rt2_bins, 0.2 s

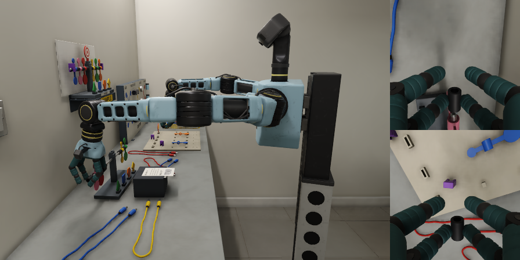R 652 -222 143, 20 -2 -98, -98 8 -21, 20, tips 19 -18 131, 19 18 131, -19 16 133, -19 -10 132. L 591 475 119, 21 4 -98, 95 25 21, 20, tips 19 18 131, 19 -18 131, -19 -14 133, -19 13 133. Base. Camera 7 1103 470, 33 -91 -24, -94 -34 0

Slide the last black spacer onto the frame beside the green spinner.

0 128 128 128 128 128 128 210 128 128 128 128 128 128 128 128 128 128 128 128 128 127 128 128 128 128 210 128 128 128 128 128 128 128 128 128 128 128 128 128 128 128
